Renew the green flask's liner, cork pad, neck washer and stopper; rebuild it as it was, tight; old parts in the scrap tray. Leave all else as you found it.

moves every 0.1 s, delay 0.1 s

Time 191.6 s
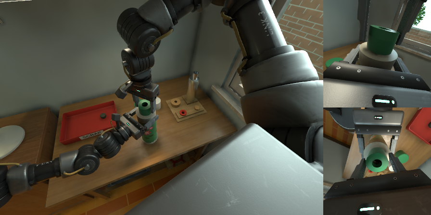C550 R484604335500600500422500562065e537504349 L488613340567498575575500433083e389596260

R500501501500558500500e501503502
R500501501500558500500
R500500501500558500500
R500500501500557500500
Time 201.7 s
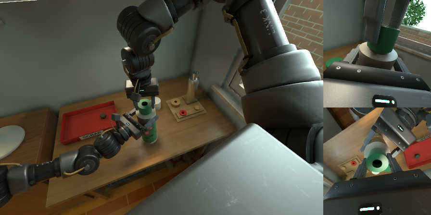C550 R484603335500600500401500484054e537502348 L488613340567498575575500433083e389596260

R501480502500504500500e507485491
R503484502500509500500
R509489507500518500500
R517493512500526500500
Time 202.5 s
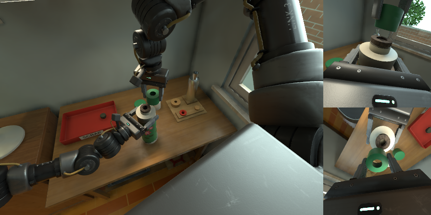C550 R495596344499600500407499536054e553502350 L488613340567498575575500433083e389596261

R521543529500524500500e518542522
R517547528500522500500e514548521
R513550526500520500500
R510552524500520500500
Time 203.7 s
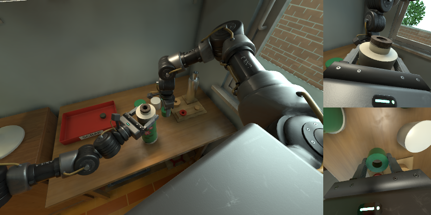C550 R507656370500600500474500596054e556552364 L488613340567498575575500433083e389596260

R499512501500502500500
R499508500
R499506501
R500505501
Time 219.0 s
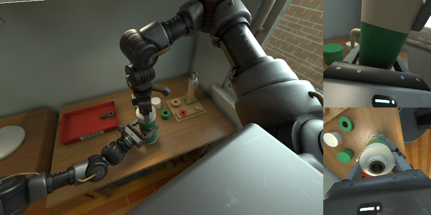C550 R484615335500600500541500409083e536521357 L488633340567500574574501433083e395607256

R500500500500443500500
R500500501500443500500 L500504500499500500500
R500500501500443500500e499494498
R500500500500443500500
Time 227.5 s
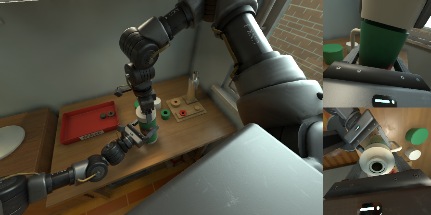C550 R484614335500600500444500583083e534514353 L488633340567499574574501433083e395607256

R500500500500443500500e500495498
R500500501500442500500
R499500500500443500500
R499500500500446500510e499495498
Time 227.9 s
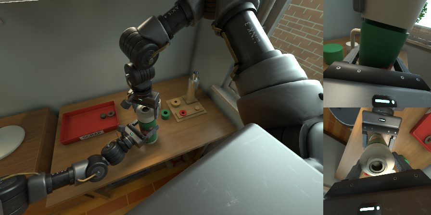C550 R484614335500600500401500514083e534512353 L488633340567499574574500433083e395607256

R500500500500466501509
hold
R500500501500498500500
R499500501500503500500
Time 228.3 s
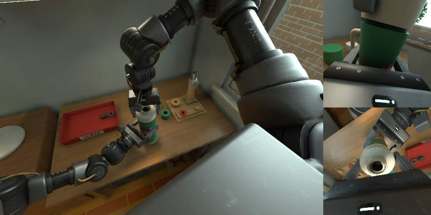C550 R484614335500600500401500484092e534511352 L488633340567500574574500433083e395607256

R499500501500522500500
R500500500500542500500
R501501500500551500500e500503501
R501501501500553500500
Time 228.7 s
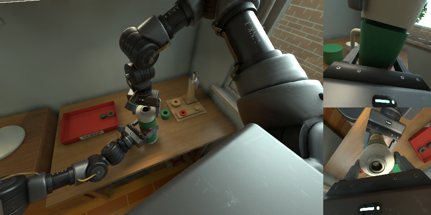C550 R484614335500600500405500532092e534512353 L488633340567500574574500433083e395607256

R500500501500554500500
R499500500500554500500e501503502
R500500501500554500500
R500500501500554500500
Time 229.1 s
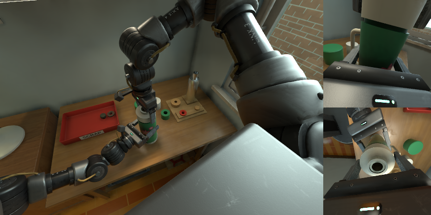C550 R484614335500600500455500590092e534514353 L488633340567500574574500433083e395607256

R500500500500554500500e501503502
R500501500500554500500
R500501501500554500500
R500500501500550500500e501502501
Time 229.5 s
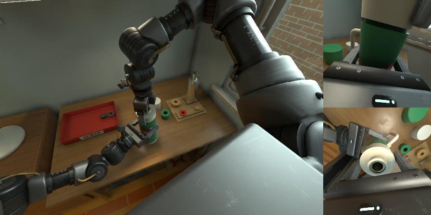C550 R484614335500600500532500595092e535516355 L488633340567500574574500433083e395607256

R500500500500532500500
R500500500500512500500
hold
R499500501500500500460
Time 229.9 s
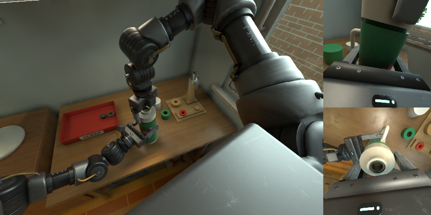C550 R484614335500600500557500582092e535516355 L488633340567500574574500433083e395607256

R500500500500500500460
R500500500500500500460
R500500500500499500460
R500500500500496500490
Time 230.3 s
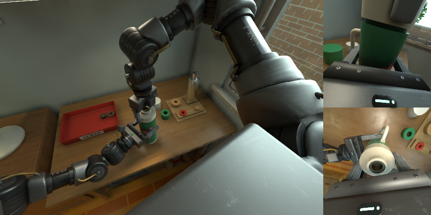C550 R484614335500600500557500582083e535516354 L488633340567500574574500433083e395607256

R500500500500478500490
R500500500500459500490
R500500500500448500500e499495498
R500500500500446500500
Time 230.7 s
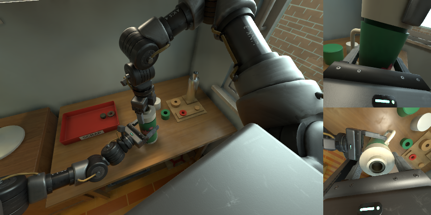C550 R484614335500600500511500599083e535515354 L488633340567500574574501433083e395607256

R500500500500446500500
R500500500500446500500e500496498
R500500500500446500500
R500500500500447500500
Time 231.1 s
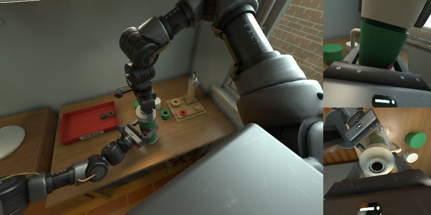C550 R484614335500600500438500579083e534513353 L488633340567499574574501433083e395607256

R500500500500446500500e499495497
R500500500500446500500
R500500500500447500500
R500500500500450500500e498496498
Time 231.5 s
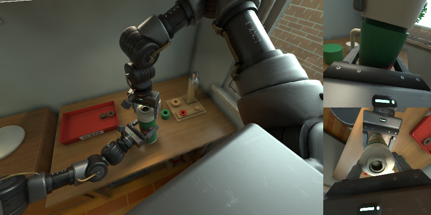C550 R484613335500600500401500513083e534512352 L488633340567500574574500433083e395607256

R500500501500468500500
R500500500500487500500
hold
hold
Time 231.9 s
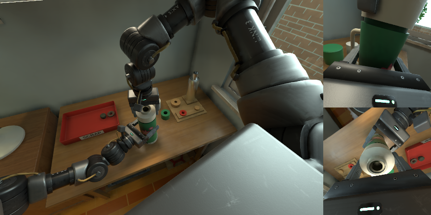C550 R484614335500600500401500484083e534511352 L488633340567500574574500433083e395607256

R500490501
R500479500
R500471500
R500470500500501500500
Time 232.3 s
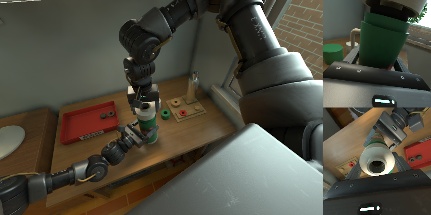C550 R484606335499600500401500484083e536506350 L488633340567500574574500433083e395607256

R500477501500506500500
R503487502499513499500
R508492503499523499500e510495498
R514494505500532500500e517496500
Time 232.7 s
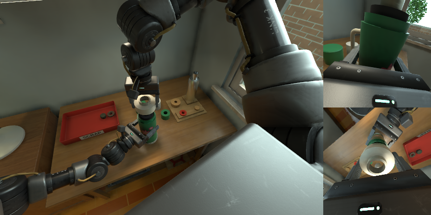C550 R486599335500600500400500503083e540502348 L489633340567500574574500433083e395607256

R523498506500537500500e524500503
R531503509500538500500e531504506
R539512511500538500500e537511508
R543520512500537500500e540517510
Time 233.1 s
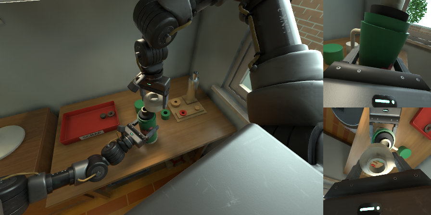C550 R498600339500600500416500554083e553504351 L488633340567500574574500433083e395607256

R545528512500535500500e540525511
R544533512500532500500e541536513
R541537511500528499500e538540512
R539539511500527499500e535537508
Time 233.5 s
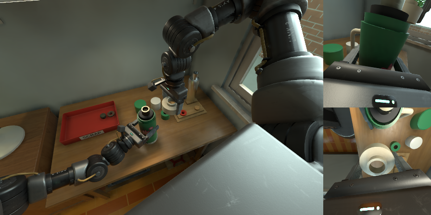C550 R516613344500600500450500587083e570517356 L488633340567500574574500433083e395607256

R537541510500526500500e535540505
R536542509500524500500e535543502
R535544509500524500500e534543499
R533544510501524500500e533542496
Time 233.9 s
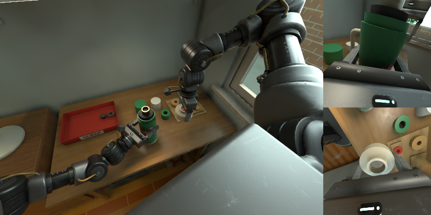C550 R531631348500600499485501599083e584534357 L488633340567500574574500433083e395607256

R531545509501526500500e532543493
R530546508500527500500e528540491
R527544507500528500500e524532490
R523539506501528500500e517523492
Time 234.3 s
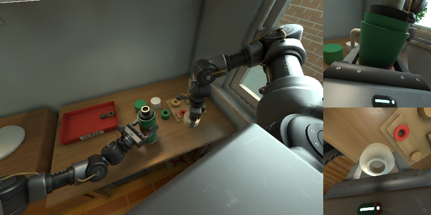C550 R544651352500600499524501597083e596551354 L488633340567500574574500433083e395607256

R514528504501525500500e511516495
R508518503500521500500
R503513501500513500500
R501513501
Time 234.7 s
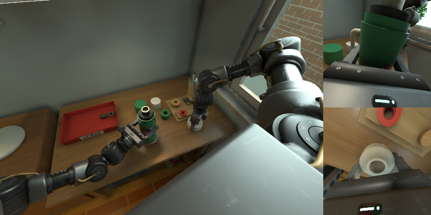C550 R548660353500600500552500586083e599557352 L488633340567500574574500433083e395607256

R499510500500501500500
R499507500
R500505500
R500504500
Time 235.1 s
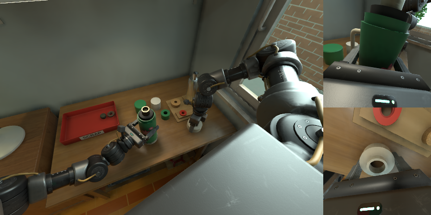C550 R548664353500600500553500585083e598559353 L488633340567500574574500433083e395607256

hold
hold
R499501501500500500515
hold
hold
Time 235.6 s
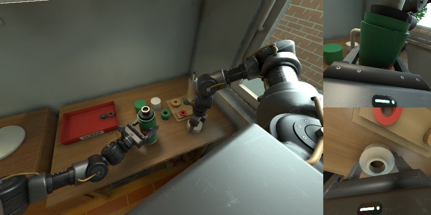C550 R548664353500600500553500585088e597559353 L488633340567500574574500433083e395607256

R500501500
R500495500
R500486500
R500477500500501500500
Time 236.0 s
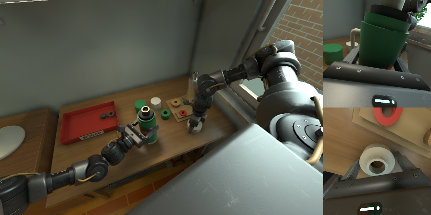C550 R548663353500600500553500585098e598558353 L488633340567500574574500433083e395607256

R499471500500502500500
R495466499500504500500
R488461498500507500500e497479502 Le500501499
R482459496500509500480e490478505
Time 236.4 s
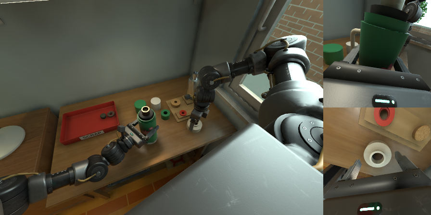C550 R547650352500600500556500583098e600551352 L488633340567500574574500433083e395607256

R477456494499509500500e483474507
R474455493499508500500e479473508
R471456493500507499500e472466509
R469459492500507499500e468463508
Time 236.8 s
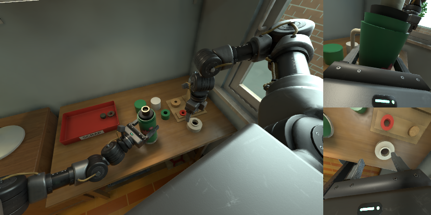C550 R537631350499600500566500575078e592539355 L488633340567500574574500433083e395607256

R467459492499507500500e467461504
R464461491499507500500e465458502
R463464491499507500500e463461500
R460467490500507500500e460466499
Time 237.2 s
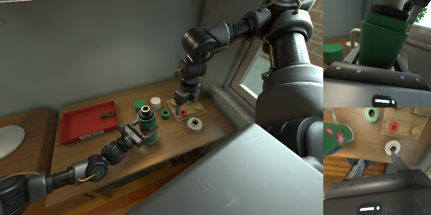C550 R523614346500600500574500568078e577521356 L488633340567499574574500433083e395607256

R457470489500507500500
R454476488499508500500
R451481488499509500500
R452490488500510500500
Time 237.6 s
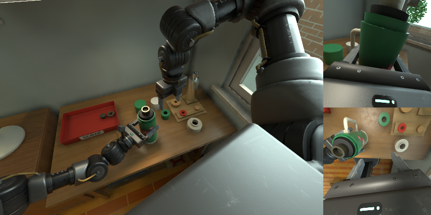C550 R505602341500600500581500559078e558512355 L488633340567499574574500433083e395607256

R453499489500511500500e452494497
R461505490500512501500e459499497
R472510493500511501500
R484516496500508501500
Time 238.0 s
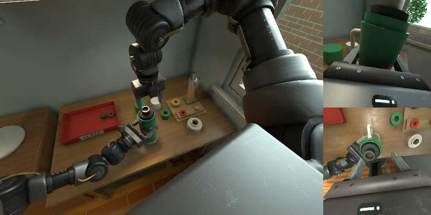C550 R487602336500600500590500545078e540511354 L489633340567499574574500433083e395607256

R494522499500504500500
R499524501
R500521501
R500514501
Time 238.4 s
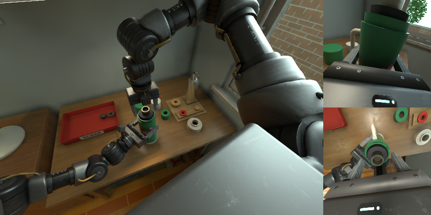C550 R484611335501600500592499540078e536518355 L488633340567499574574500433083e395607256

hold
R501501500
hold
hold
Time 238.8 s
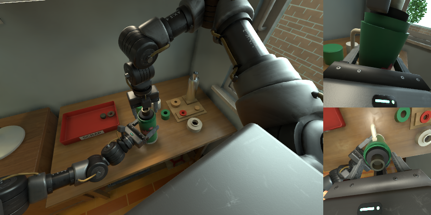C550 R484613335500600500592500540078e536519356 L488633340567499574574500433083e395607256

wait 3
R500501501 L500502500
R500501502500501500460 L500501500499500500519
R500501502500501500460 L500500500
R500500501500500500460
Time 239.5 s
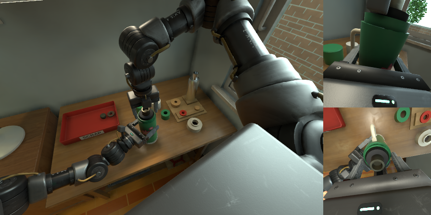C550 R484613335500600500592500539078e536519356 L489633340567500574574500433090e395607256

hold
hold
hold
R500500500500500500460
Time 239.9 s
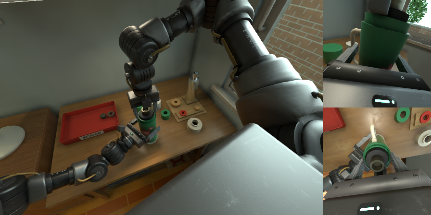C550 R484613335500600500592500539059e536519356 L489633340567500574574500433102e395607256

R500500500500500500460
R500498499500500500490
R500489499500500500490
R500479500500500500490
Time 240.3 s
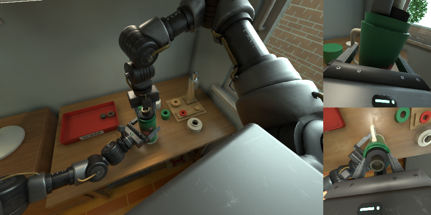C550 R484612335500600500592500539059e536518355 L489633340567500574574500433102e395607256

R500472500e508479492
R501470500500501500500e510478492 L499500498
R506477503500504500500e513485495 L493500492
R512487508499508500500e517493499 L487499486
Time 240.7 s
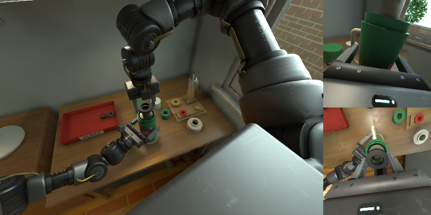C550 R485600336500600500593500537059e541510353 L487633339567500574574500433102e393607255

R521498516500510500500 L484494482
R531504524500510500500 L485487483
R539508531500510500500 L489478488
R542509535500510500500 L494469493e484480501
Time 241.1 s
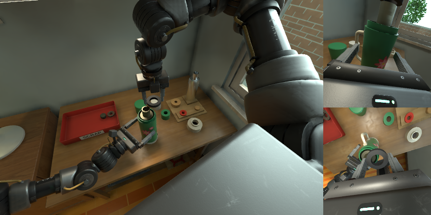C550 R497601345500600500597500523059e555512355 L482628332567500575575500433102e386604250

R544509538500510500500 L498460497
R543508539500509500500 L500456500500500500460
R541507540501508499500e538510497 L502463502501500500460
R539506541501508499500e532509496 L505475505501500500460
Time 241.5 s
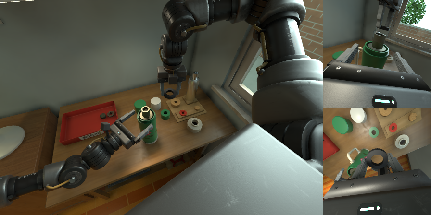C550 R514604362500600499599501510059e573518355 L481611331567500575575500433092e380594253

R538503542501508500500e528508495 L510486511500500500468
R538502543501508500500e524507495 L515493516
R538501545501509500500 L515498517
R537499545500509499500 L512500513
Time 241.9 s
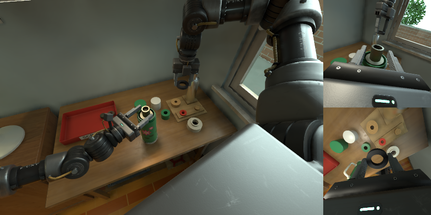C550 R530605380499600500600501498059e583521354 L486607337567500575575500433060e385592259

R535497546500510499500 L506500507
R532497546501510499500
R527498542501511500500
R522500535501511500500
